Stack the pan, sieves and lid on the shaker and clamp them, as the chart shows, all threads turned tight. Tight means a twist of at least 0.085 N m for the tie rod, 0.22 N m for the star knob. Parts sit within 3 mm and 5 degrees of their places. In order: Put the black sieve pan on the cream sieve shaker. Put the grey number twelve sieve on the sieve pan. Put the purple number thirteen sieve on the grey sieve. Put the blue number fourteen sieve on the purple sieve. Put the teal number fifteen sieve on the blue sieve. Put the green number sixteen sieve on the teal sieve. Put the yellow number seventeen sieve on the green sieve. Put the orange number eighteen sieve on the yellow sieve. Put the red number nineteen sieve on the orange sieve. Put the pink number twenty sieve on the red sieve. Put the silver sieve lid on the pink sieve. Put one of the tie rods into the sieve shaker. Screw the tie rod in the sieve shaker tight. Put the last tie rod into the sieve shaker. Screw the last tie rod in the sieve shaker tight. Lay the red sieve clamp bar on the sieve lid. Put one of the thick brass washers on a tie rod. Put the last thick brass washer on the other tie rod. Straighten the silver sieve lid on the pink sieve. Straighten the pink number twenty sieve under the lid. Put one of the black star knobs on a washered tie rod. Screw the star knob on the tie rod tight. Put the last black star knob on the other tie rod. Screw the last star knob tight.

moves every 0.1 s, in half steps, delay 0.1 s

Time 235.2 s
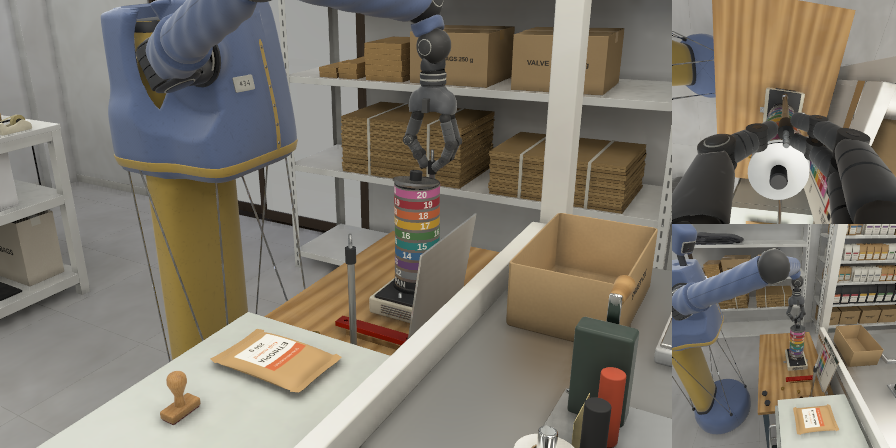C521 R549608645500600500587500451016t500480677i515519677m485519678e461497589

R496496504500422500500t500497500
R496498504502408500500e496480508
R498498500502406500500t500501500
R500498500500406500500e498480510
R498498502500406500500
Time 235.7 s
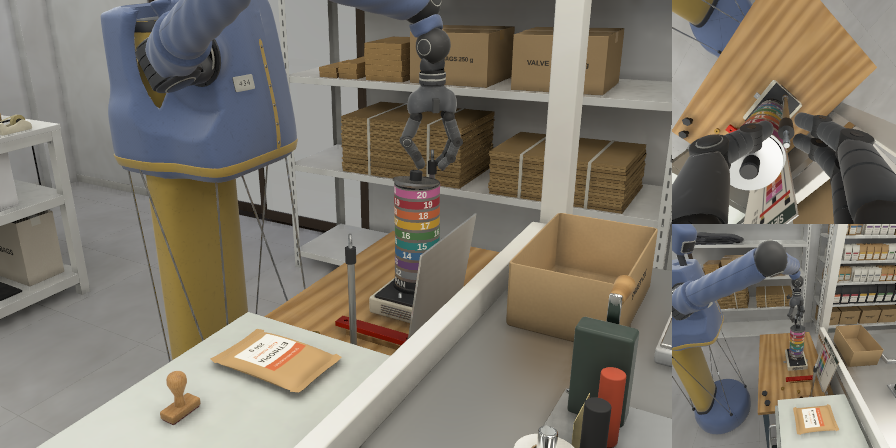C521 R549608645500600500599500515026t500474676i515523678m485524678e459490591

R500496504500406500500e500478514
R500496502500408500500
R500496502500410500500i500501500e502498504
R500498502500410502500
R500498502500408502500
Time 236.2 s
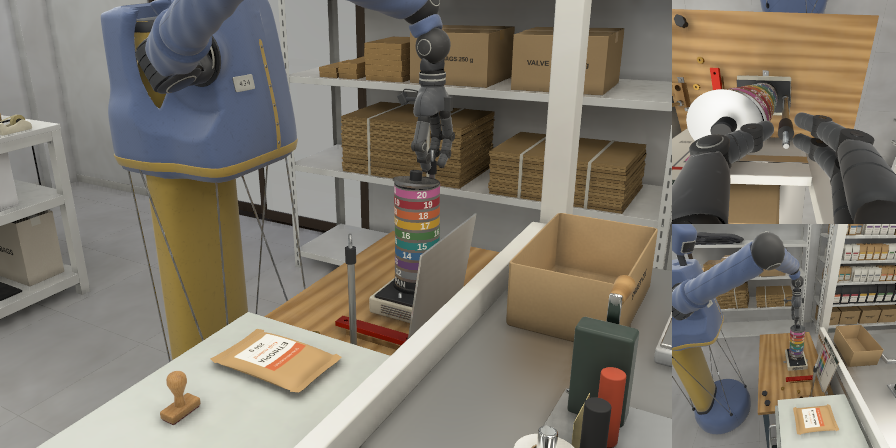C521 R549608644500600500552500586026t500475676i515523678m485524678e459485594

R502496502500406500500e500478514
R502498504500402500500
R502496504500400500500e502476520
R502498504502402500500
R502498504502402500500e502476520
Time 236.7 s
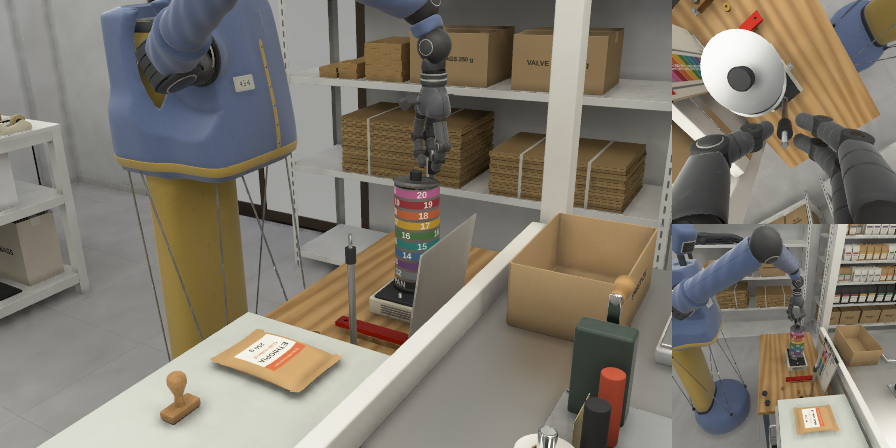C521 R550608644500600500465500594026t500475676i515524678m485524678e459479599

R500496504500400500500
R500496506500400500500
R500498506500400500500e504476524
R500498504500402500500
R500496504500402500500
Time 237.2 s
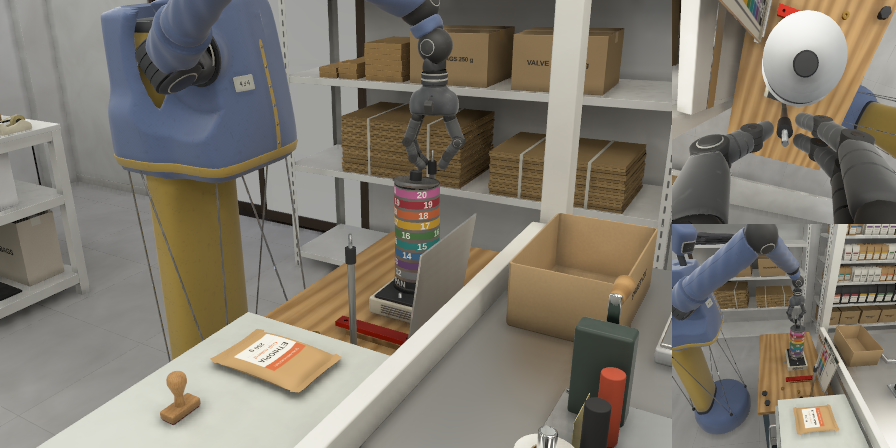C521 R550608645500600500404500527026t500475676i515524678m485524678e460471605

R500496504500400500500e504476526
R498498506502400500500
R498496506502400500500e504474530
R498498506500402500500
R498496504500402500500
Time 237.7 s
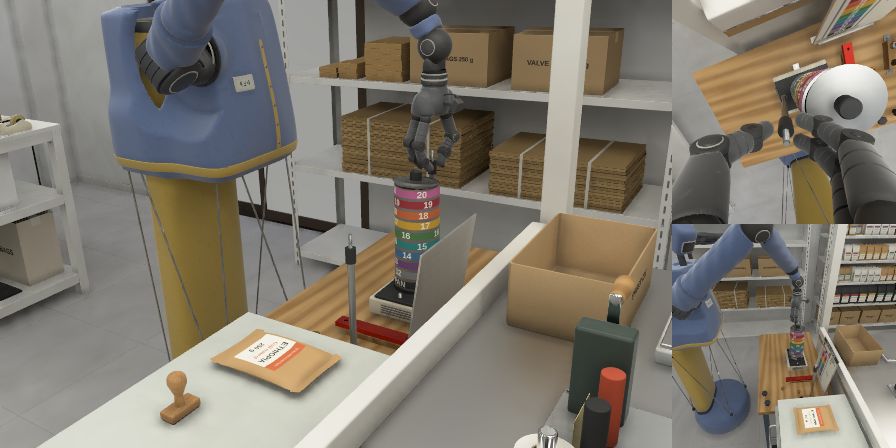C521 R550608645500600500422500438026t500475676i515524678m485524678e460464613

R496498504500400500500e504476532
R496496504500402500500
R496496504500402500500
R496498502502400502500e506480534
R498498502502400502500i500499500
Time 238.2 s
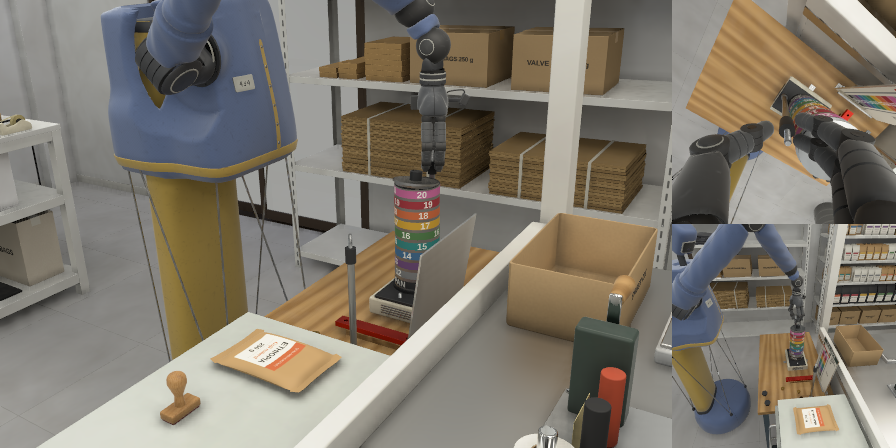C521 R549608646500600500504500400026t500475676i515524678m485524678e460456622

R500496502500424500500t500504500i500494500m500496500
R498496502500458498500e502500500
R498498502500482500500t500504500i500494499m500496500
Rt500504500i500494499m500496500e504510488
Rt500504500i500499500m500496500
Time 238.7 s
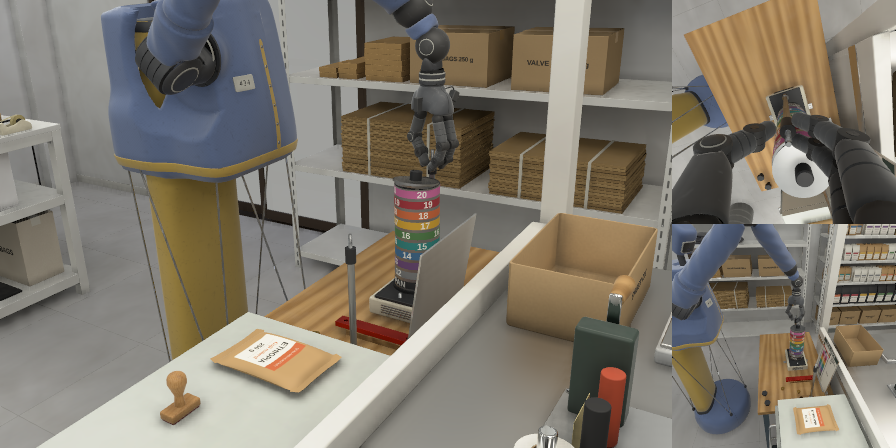C521 R549608646500600500558500419018t500479676i515519678m485520678e461452628

Rt500504500m500496500
Rt500504500i500501500m500496500
Rt500499500m500496500
R500498504500510500500t500501500i500498500m500499500e502514484
R500498504500546500500t500508497i500492498m500495498e500528462
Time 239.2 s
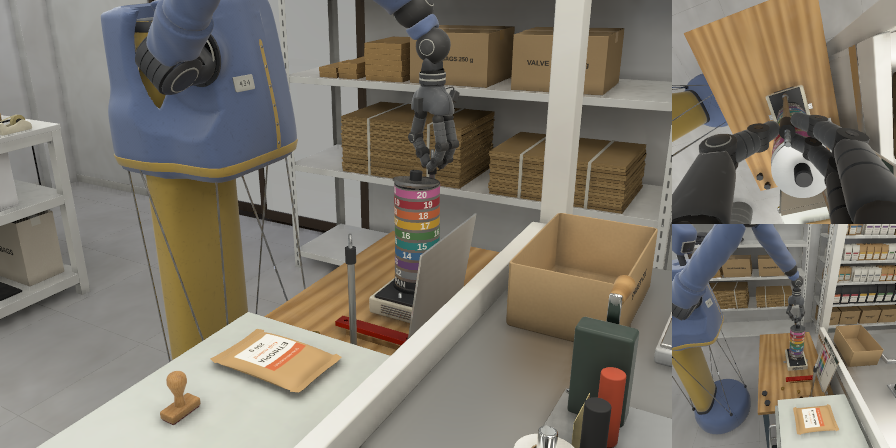C521 R549608646500600500558500419012t500483677i515518678m485516678e461453627

R500498504498582500500t500514494i500488496m500490496
R500498504498596500500t500515493i500487495m500488495
R502498504498598500500t500517492i500486494m500487494
R500498502500600500500m500488495e500532464
R500496502500600498500t500517492i500486494m500488495
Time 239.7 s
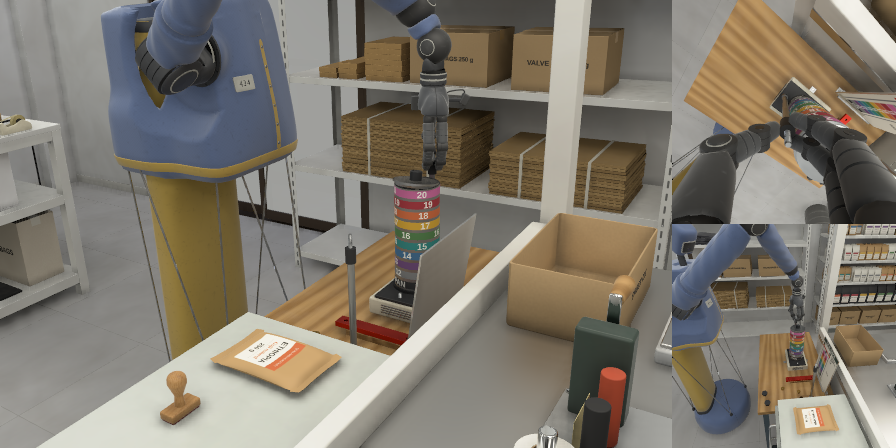C521 R550608646500600500492500400007t500485676i515516678m485514677e460460617

R500496502498600500500
R500496502498600500500
R500496502498600500500e502532470
R498496500498600500500
R498496500498598500500e502530474
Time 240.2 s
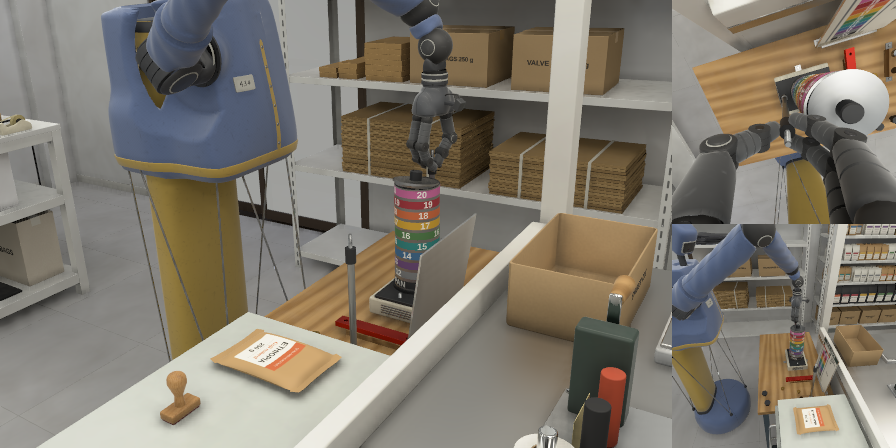C521 R550608645500600500415500448007t500485676i515515678m485513677e460468608

R496496502500598500500
R496498502500600500500e502532474
R496498502498600500500
R494496502498600500500
R494496502500600500500e502532478
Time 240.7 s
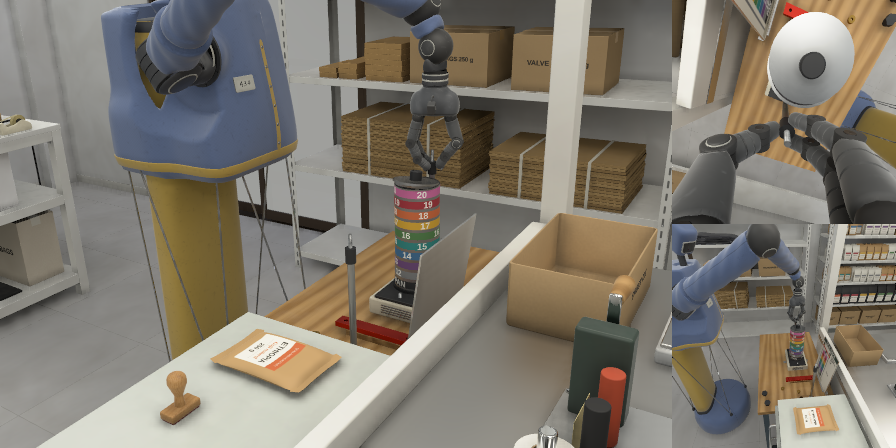C521 R551609645500600500408500538007t500484676i515515677m485513677e459476601

R494498504500598500500
R494498504498598500500
R494496504498600500500e504530482
R494496506500598500500
R494498506500596500500e504528484
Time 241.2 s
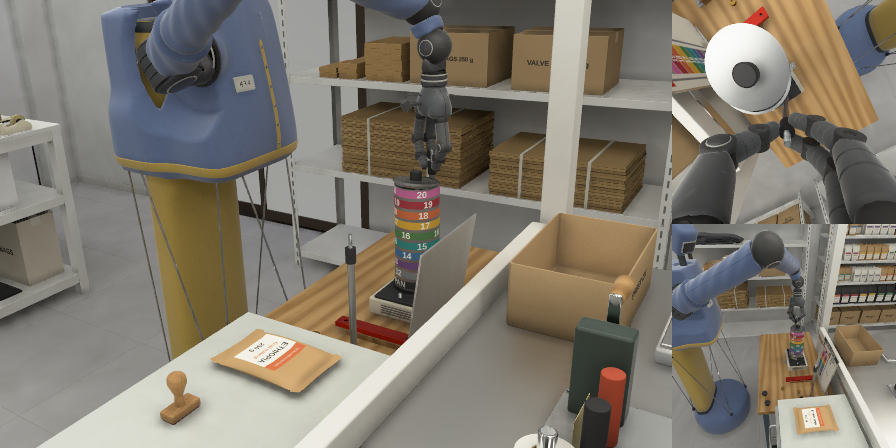C521 R550609644501600500477500597007t500485676i515515677m485513677e459484595

R494496506500596500500
R494496508500596500500e504526488
R496498508500594500500e504526488
R496498508500594502500e506526488
R496496508500594500500e506526488
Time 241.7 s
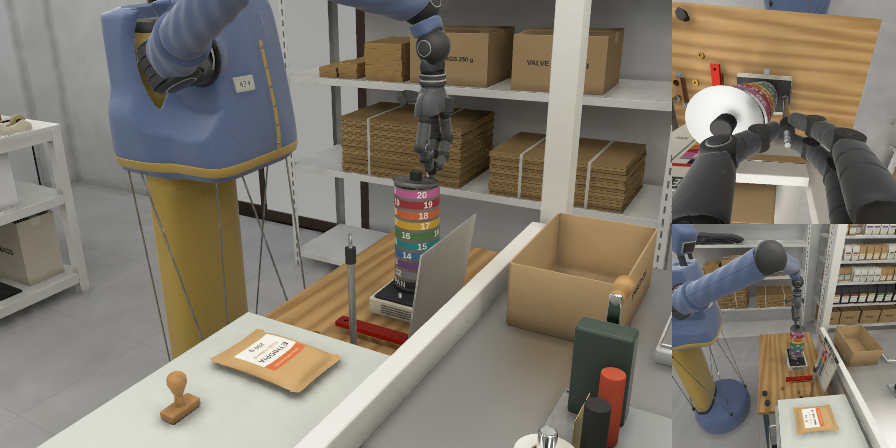C521 R549609644501600500562500578007t500485676i515515677m485513677e459490591

R496498508498594500500e504526488
R498496508500594500500e506528490
R498496508500594500500e504526490
R498498508500596500500e506524492
R500498508498594500500t500515494i500488496m500491497e506522492
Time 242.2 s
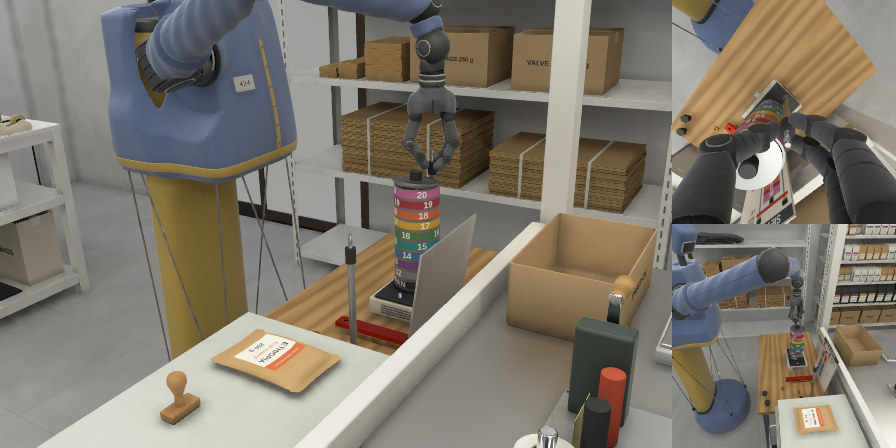C521 R549609645500600500600500500007t500485676i515515677m485513677e460496588

R500496508498568500500t500506498i500495499m500496499e504512496
R500496506500536500500t500499500i500501500m500501500e500496502
Rt500498500i500501500m500501500
R498498504500502500500t500497499i500503499m500503499
R500498504500500500500t500496500i500504500m500504500
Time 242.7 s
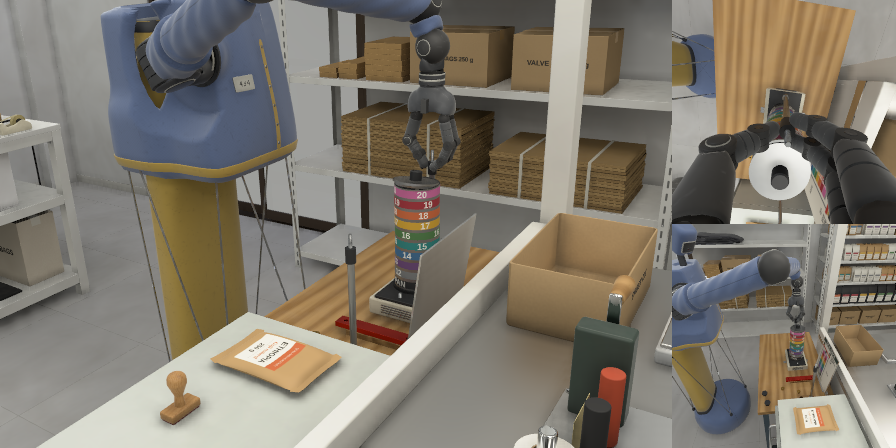C521 R549609645500600500587500450010t500483676i515517678m485515678e460497588

R500498504t500494500i500506500m500508500
Rt500494501i500506501m500508501
Ri500503500
R500496504500498500500m500502500
R498498502500468500500
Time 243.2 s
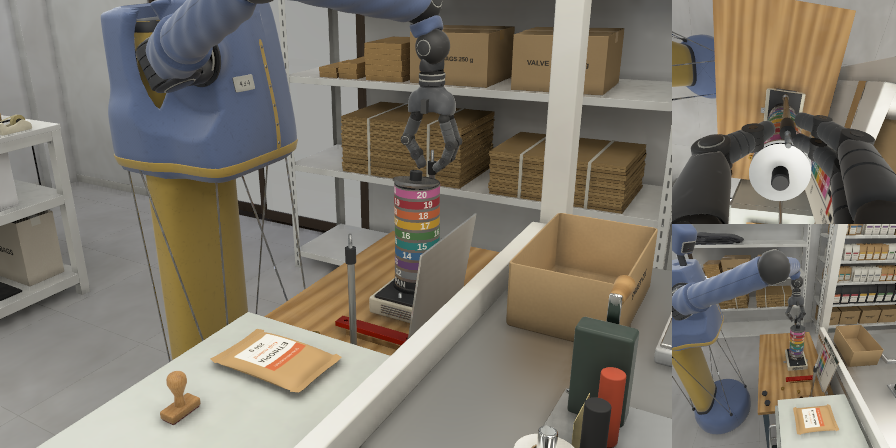C521 R549609645500600500587500450025t500476676i515523678m485523678e460497588

R498498500500430500500e498486506
R500496500500410500500
R500496502500406500500e498480510
R500498502500404500500
R500498500500404500500e498480510
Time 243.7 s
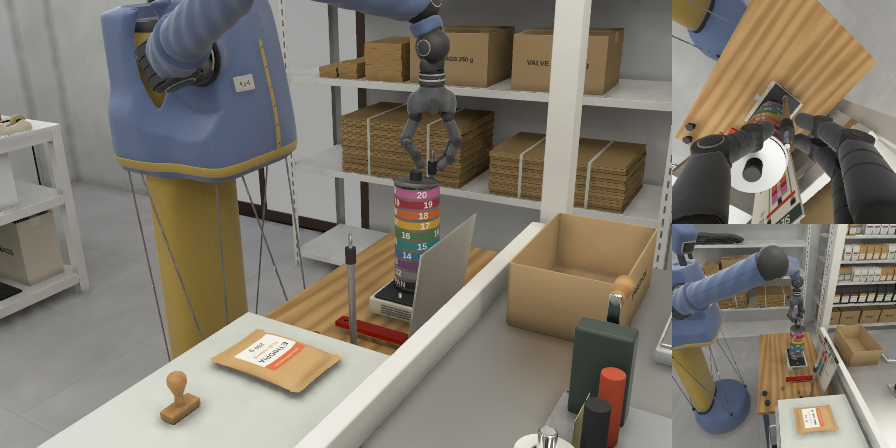C521 R549609645500600500600500509025t500476676i515523678m485524678e460493590

R500498500500406502500
R500498502500406502500e500480512
R502496502500404500500
R502496502500404500500e498480512
R500498502502406500500
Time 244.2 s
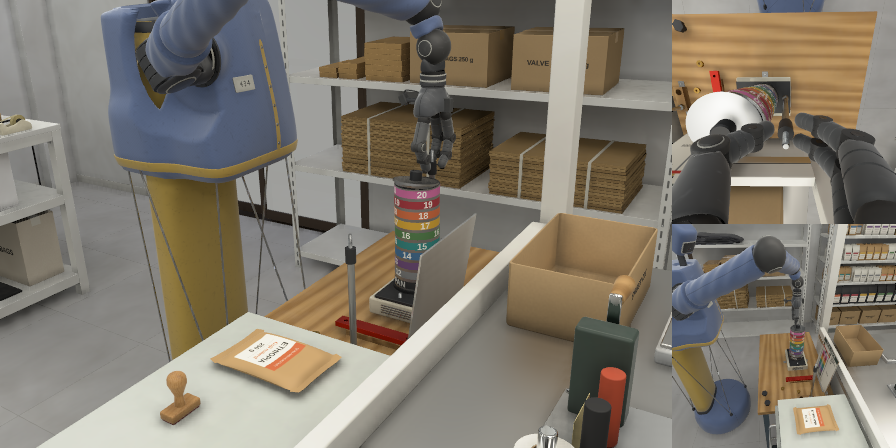C521 R549609644500600500554500584025t500476676i515523678m485524678e459487594

R500496502500406500500e500478514
R502498502500404500500
R502496504500400500500e504476520
R502498504500400500500
R502496506500402500500e504476520
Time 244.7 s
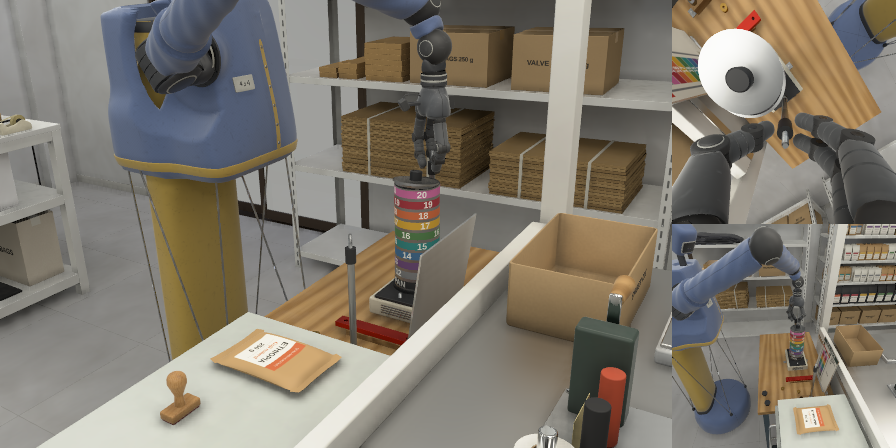C521 R550609644500600500466500594025t500476676i515523678m485524678e459480598

R500498504500402500500
R502496504500400500500e504474524
R500498506500400500500
R500496506500402500500e504474526
R500498506500402502500
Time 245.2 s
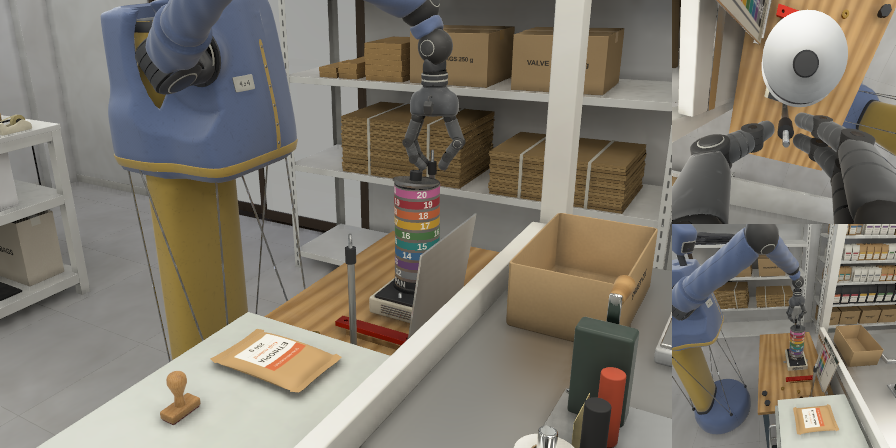C521 R550609645500600500404500529025t500476676i515523678m485524678e460472605

R500496506502400502500
R498498504502400500500e500476524
R498496504500400500500
R498496506500402500500
R498496504502402500500e502478528
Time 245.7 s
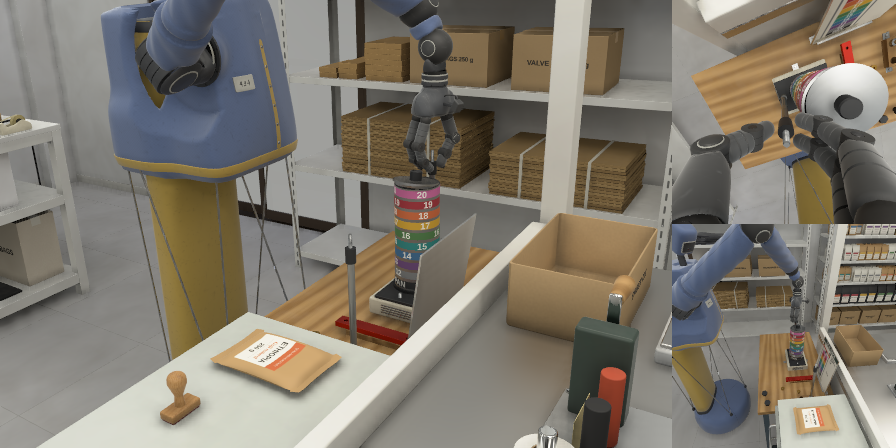C521 R550609645500600500421500439025t500476676i515523678m485524678e460464613

R498496504502400500500
R496498504500400500500
R496498504500402500500e506476532
R496498502500402500500
R498496502500402500500
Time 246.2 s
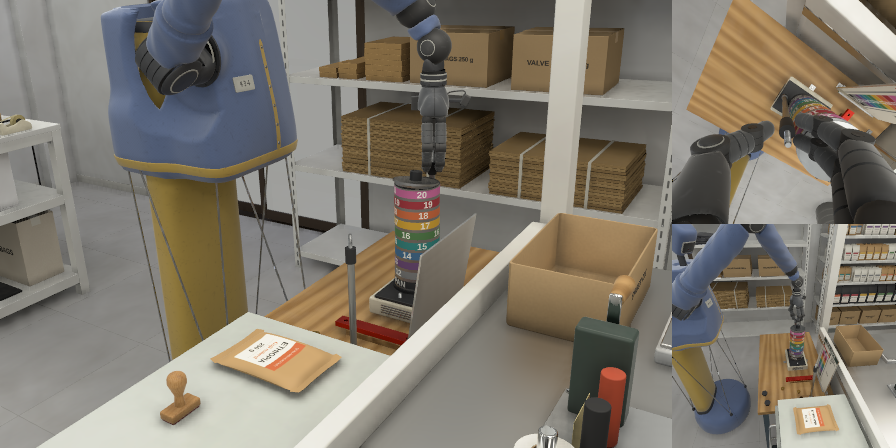C521 R550609646500600500502500400025t500476676i515523678m485524678e461457622

R496498502500420500500t500505500i500496500m500496500
R498496502500452500500
R500496502500480500500t500505500i500496500m500496500e502508492
R500498502500494500500t500505500i500496500m500496500
Rt500505500i500496500m500496500
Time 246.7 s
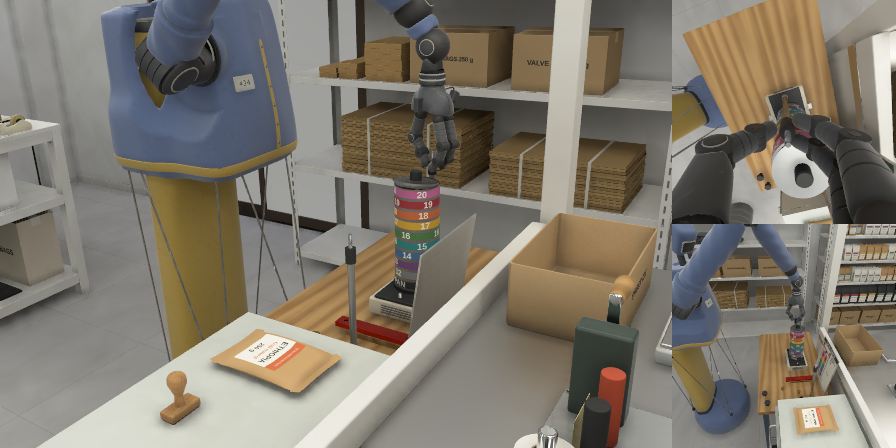C521 R549608646500600500558500418017t500480676i515520678m485520678e461453627

Rt500505500i500496500m500496500
Rt500499500i500495500m500496500
Ri500501500m500496500
R500498504500508500500t500506498i500496499m500497499
R500498504500542500500t500514495i500492497m500493497e500528464
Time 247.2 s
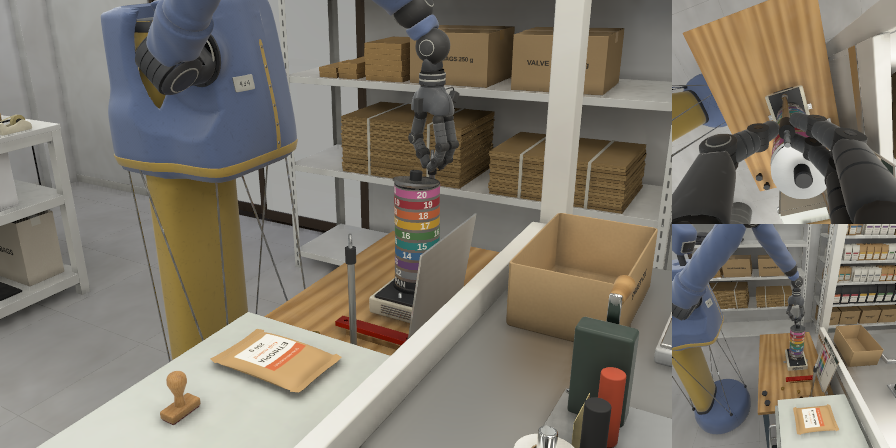C521 R549609646500600500558500419012t500482677i515517679m485516678e461453626

R500498504500578500500t500516494i500489496m500491496
R502498502500596500500t500515493i500488495m500489495
R502496504498600500500t500516493i500487495m500488495
R502498504498600500500t500518492i500486494m500487495e504530468
R502496502498600500500
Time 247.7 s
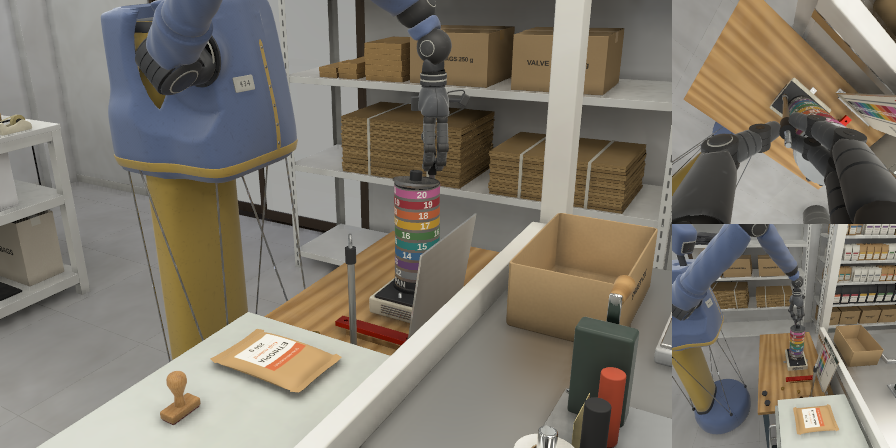C521 R550609646500600500494500400007t500485676i515516678m485514677e460461617

R500496502500598500500
R500496502500600500500e500532468
R498496500498600500500
R498496502498600500500
R498496502498598500500e502532472
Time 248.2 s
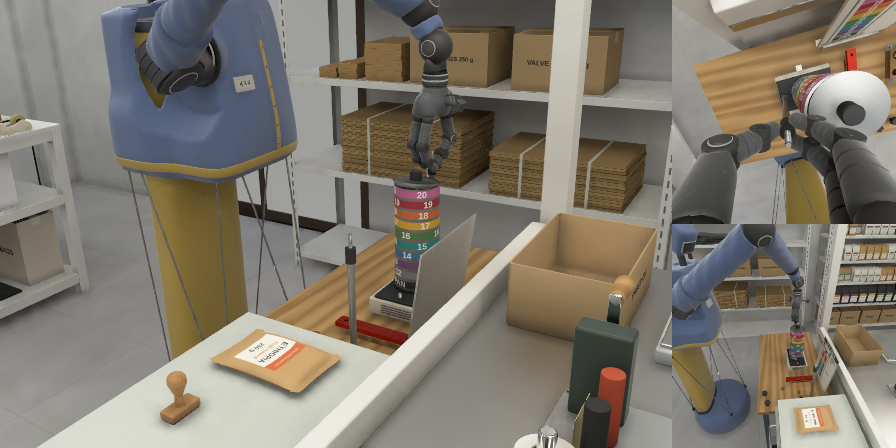C521 R551609645500600500416500446007t500485676i515515678m485514677e460469608

R496496502498600500500
R496498502498600500500e504532476
R496498502500598500500
R496496502500598500500e502530478
R494498504498600500500
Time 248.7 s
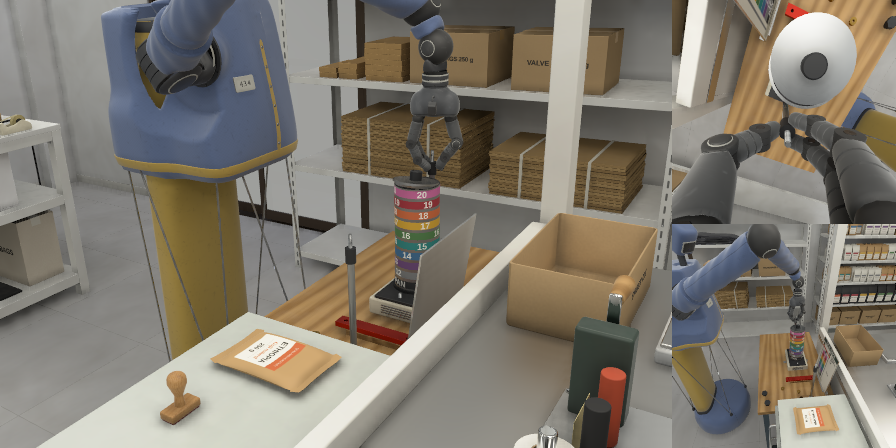C521 R551609644500600500407500536007t500485676i515515678m485514677e459477601

R494498506498600500500
R494498504500598500500e502530480
R494498506500598500500
R496498506500598502500
R496498506500598502500e504530484
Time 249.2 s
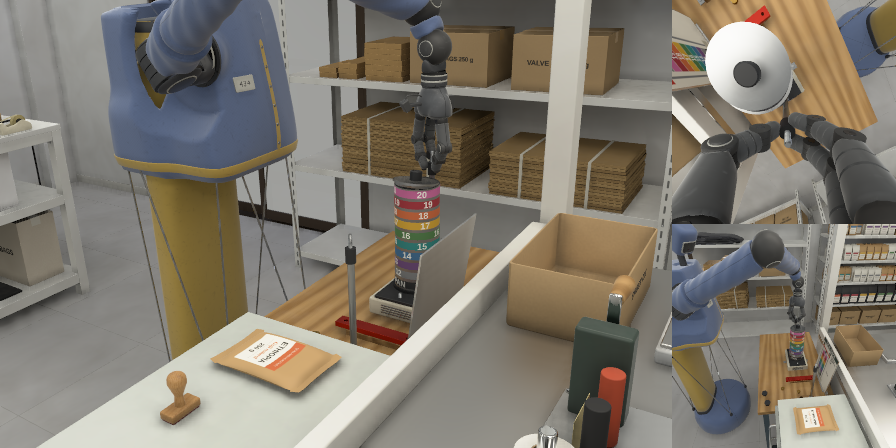C521 R550609644501600500474500597007t500485676i515515677m485513677e459484595

R496496508500596500500
R496498508498594500500
R496498508498594500500e504526486
R498496510500594500500e504522488
R498498510500596500500e504524488
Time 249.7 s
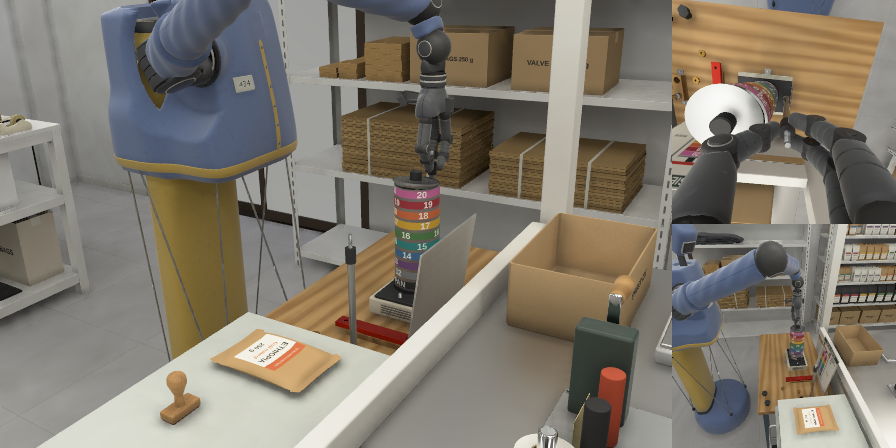C521 R549609644500600500561500580007t500485676i515515677m485513677e459491591

R498498508500596500500t500519491m500489496e504526488
R498496508500594500500e504526490
R500498508498594500500e504526490
R500498508498594500500e504526490
R500498508500594498500t500517492i500488495m500490496e504526490
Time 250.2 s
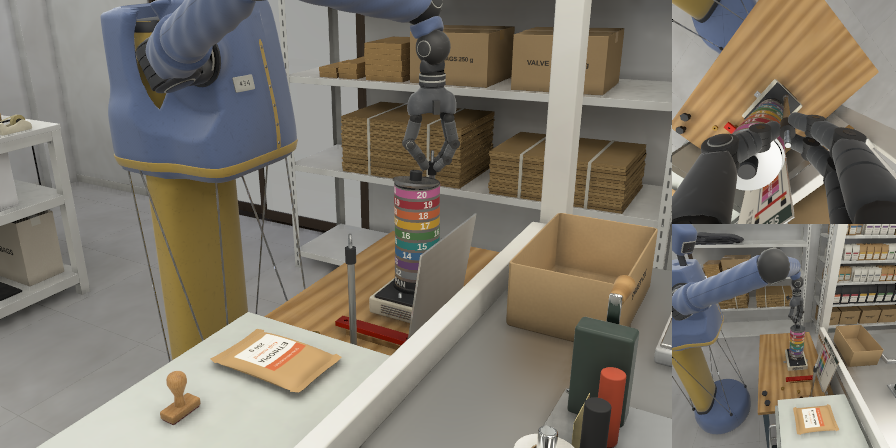C521 R549609645500600500600500502007t500485676i515515677m485514677e460497589

R500498508500572498500t500508497i500495498m500495498e502514494
R500498506500540500500t500499500i500501500m500501500e502498502
R500498506500516500500t500498500i500501500m500502500
Rt500497500i500502500m500503500
R500498504t500496500i500504500m500504500
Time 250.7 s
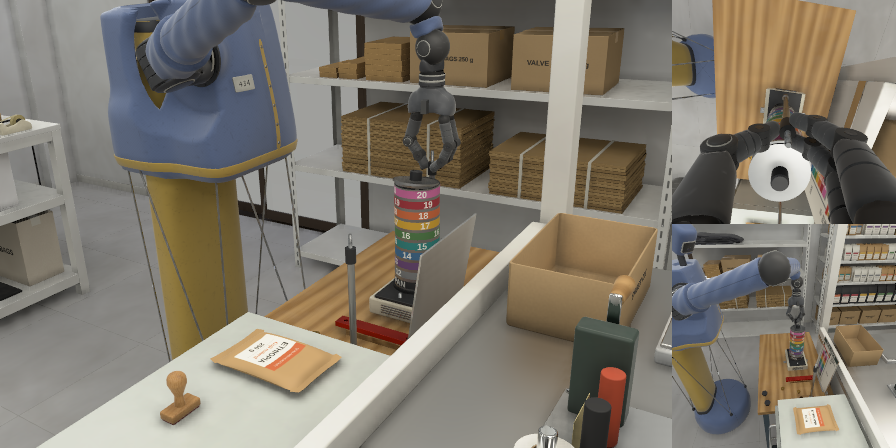C521 R549609645500600500587500450010t500484677i515516678m485515678e460498588

Rt500492500i500508500m500507500
Ri500508500m500508500
Ri500504500
R500496504500498500500m500502500
R500496502500470500500i500499500e500492504
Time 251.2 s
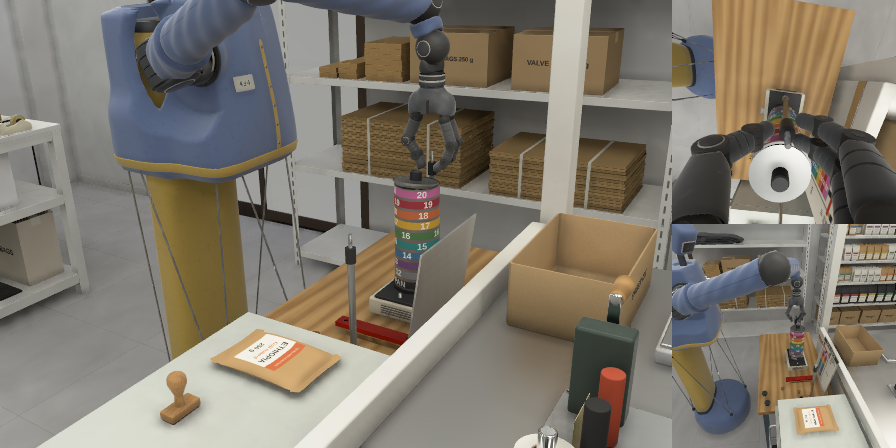C521 R549609645500600500587500450026t500475677i515524678m485524678e460498588

R498498500500432500500
R498498500500412500500e498482508
R498498500500406502500
R500496502500406500500
R500498500500406500500e498482510
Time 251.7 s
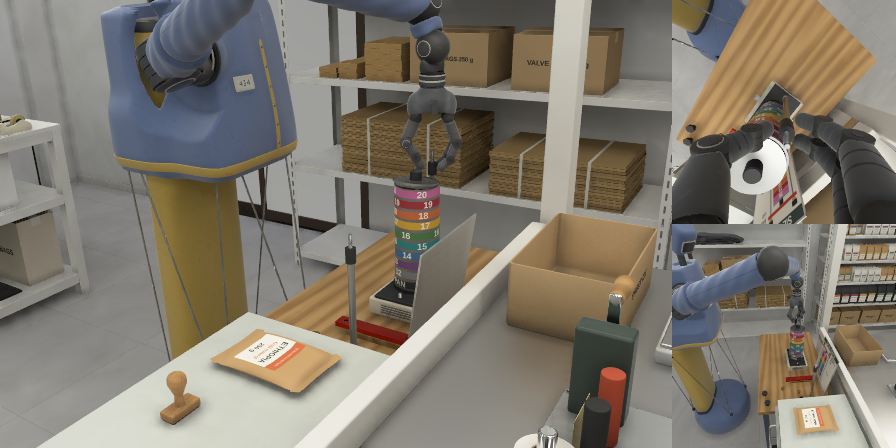C521 R549609645500600500600500508026t500475677i515524678m485524678e460494590

R500496500500404500500
R502496502500404500500e500478514
R502498504500406500500
R502496502500406500500e502480514
R502496502500404502500
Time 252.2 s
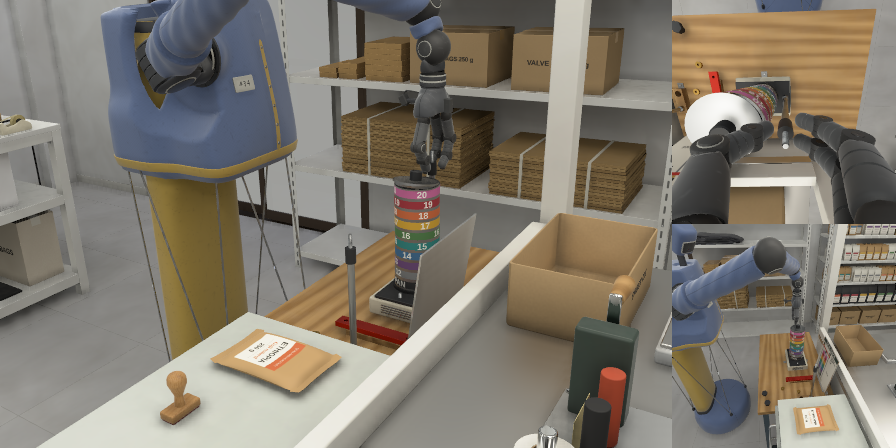C521 R549609645500600500556500583026t500475677i515524678m485524678e459488593

R500496502500404502500e502478516
R502498504502404500500
R502498502500402500500e500478516
R502498502500400500500
R500496506500400500500e502474520
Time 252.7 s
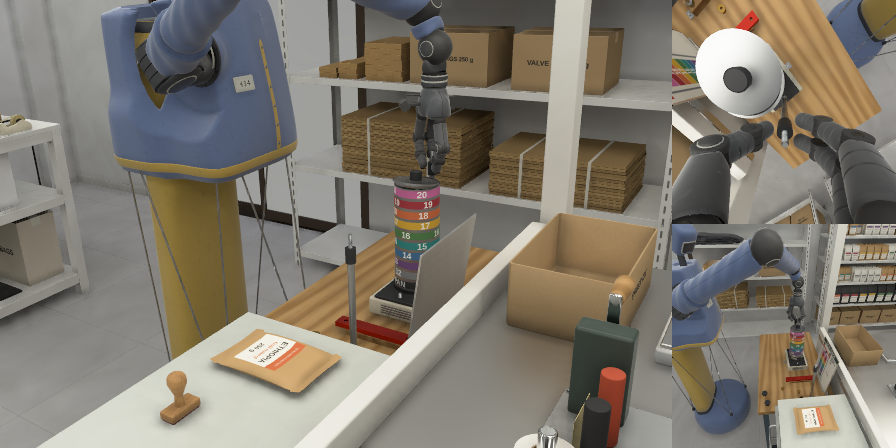C521 R550609644500600500468500595026t500475677i515523678m485524678e460481598

R500498506500402500500
R502496506500402500500e502474522
R500498504502402500500
R500496504502400500500e502474524
R500496506500400500500
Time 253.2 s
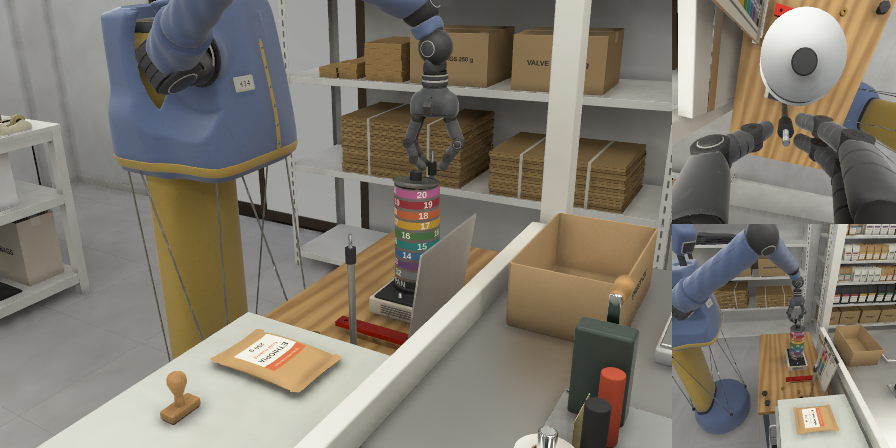C521 R550609645500600500405500531026t500475677i515523678m485524678e460473604

R500496506500400500500
R498498506500402500500e504476526
R498498504500402500500
R498496504500400500500
R498498504502400500500e504476530
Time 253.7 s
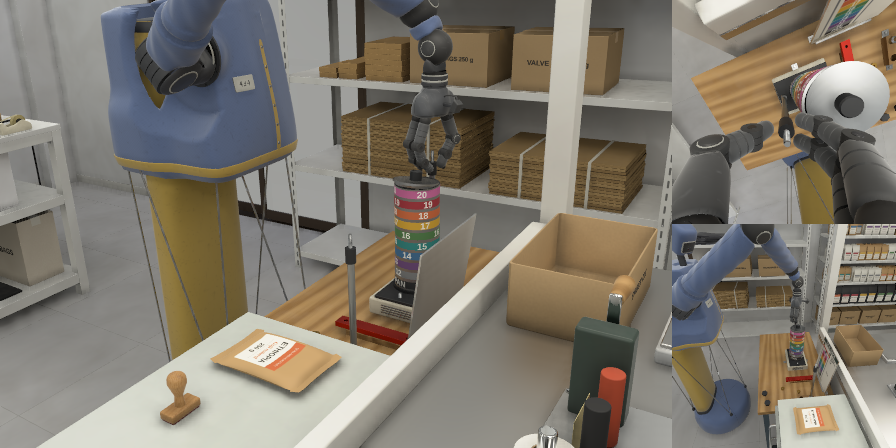C521 R550609646500600500419500441026t500475677i515523678m485524678e461465612

R498496504502402500500
R496496504500402500500
R496498504500400500500
R496498504500400500500e508478536
R496498502500402500500
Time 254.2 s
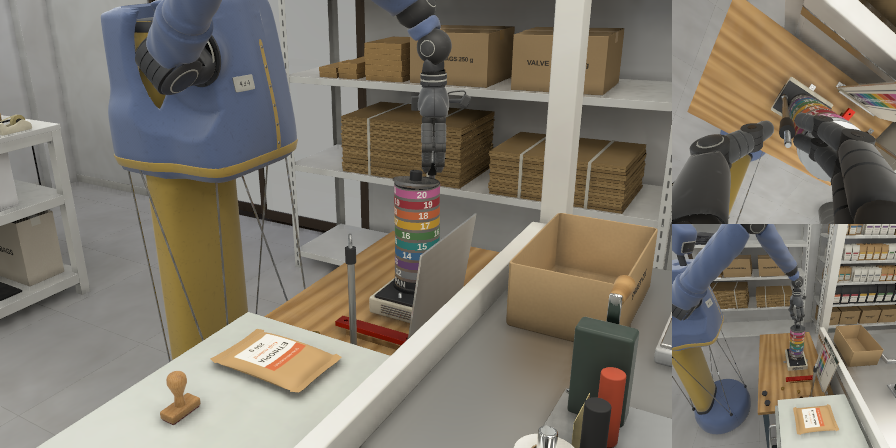C521 R550609646500600500500500400026t500475677i515523678m485524678e461458621

R498496502500418500500t500505500i500496500m500496500
R498496502500450500500e504500506
R500496502500478500500t500505500i500496500
Rt500505500i500496500m500496500
Rt500505500i500496500m500496500
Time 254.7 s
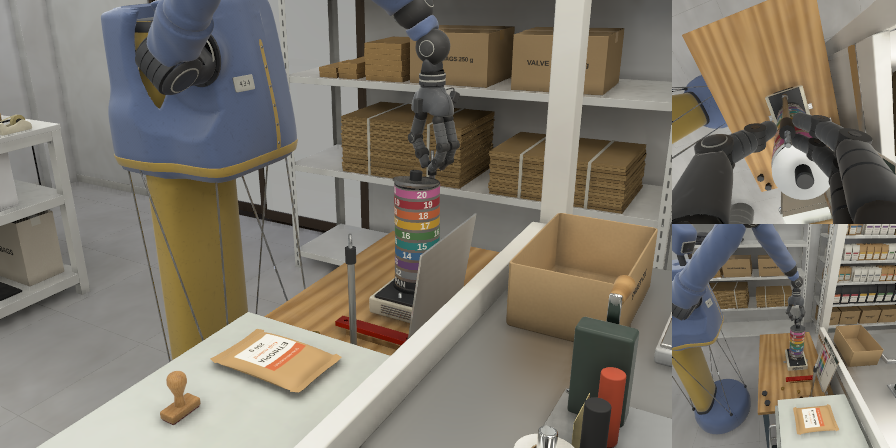C521 R549609646500600500558500418018t500480677i515520678m485521678e461454627

R500498504500500500500t500505500i500496500
Rt500499500i500496500m500496500
Rt500501499i500501500m500501500
R500498504500518500500t500511495i500493497m500493497e502522472
R500498504500558500500t500522490i500486494m500486494
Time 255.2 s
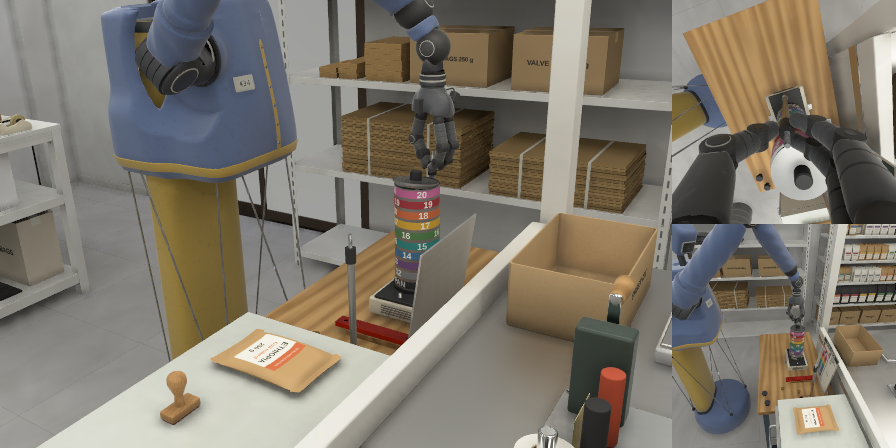C521 R549609646500600500558500419012t500482677i515516678m485517678e461454627

R500498502500588500500t500527486i500480491m500479491
R502496502498598500500t500524487i500482492m500481492
R502496504498600500500t500526487i500482492m500481492
R500496502498600500500
R500496502498600500500t500525487e502532466
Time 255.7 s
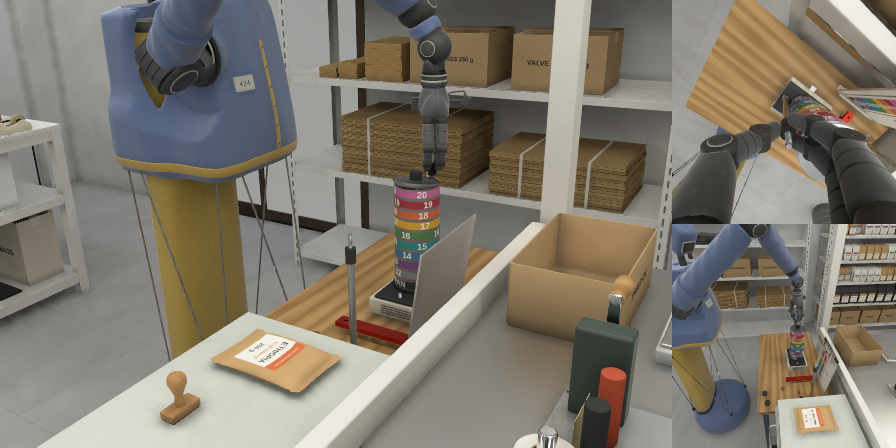C521 R550609646500600500487500401006t500486675i515514677m485515677e461462616

R500496502498600500500
R498496502500600500500e502532470
R498496502500600500500
R498496502498600500500
R496496502498600500500e502532474
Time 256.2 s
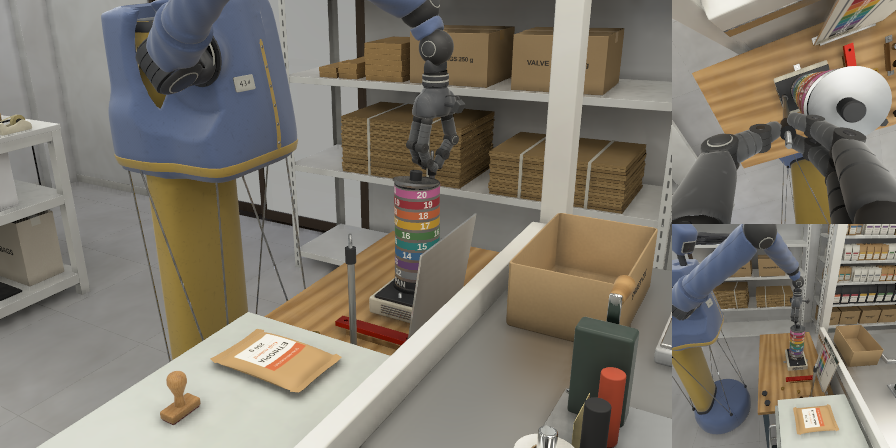C521 R551609645500600500412500453006t500486675i515513677m485515677e460470607

R496496504498598500500
R496496504498598500500e502532476
R496496504500600500500
R494496506500600500500e502530478
R494496506500598500500
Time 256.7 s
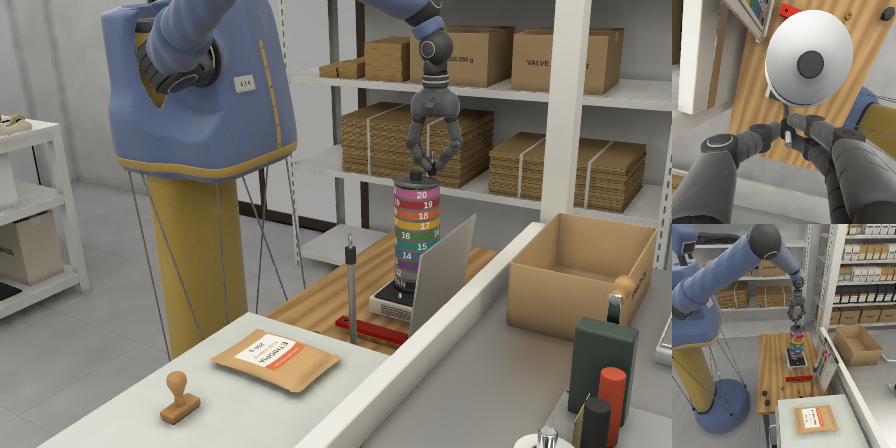C521 R551609644500600500410500544006t500486675i515513677m485515677e460478600

R496496506498598500500
R496496508498598500500e504530482
R496496508500596500500e504526486
R496498508500594500500e504528484
R496496508500594500500e504528484
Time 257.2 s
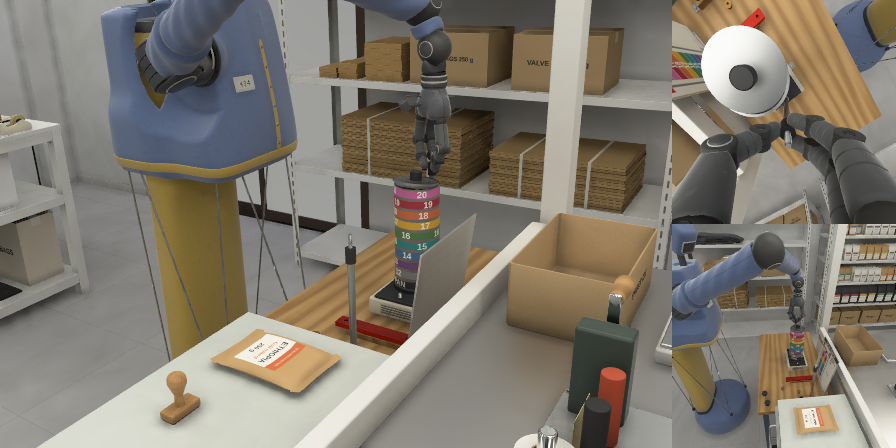C521 R550609644500600500481500598006t500486676i515513677m485515677e459485595

R498496510500596500500e504528486
R498498510500594500500e504528488
R498496510500594500500e504528488
R500496510500596500500e506528488
R500498510500596500500e506528488
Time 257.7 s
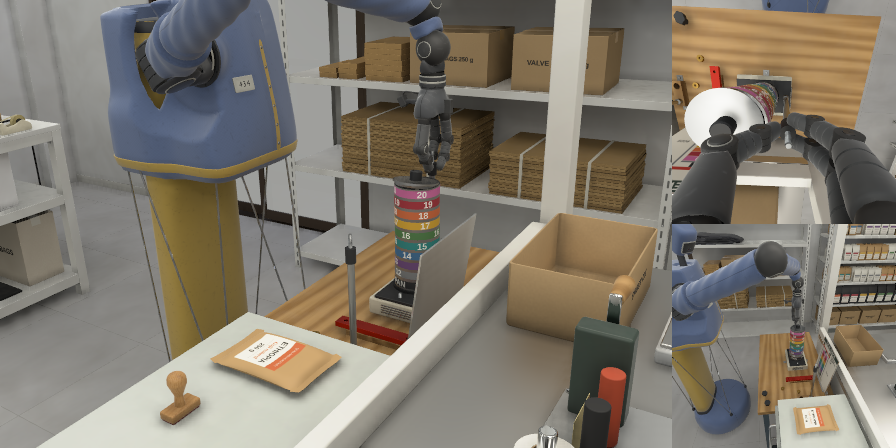C521 R549609644500600500565500576006t500486676i515513677m485515677e459491591

R502496508498594500500i500486494m500479491e506526490
R502496508498596500500e506526490
R504496506500598500500i500490495m500477490e504524490
R504496504500596500500i500494496m500476489
R502496506500590498500e502522492
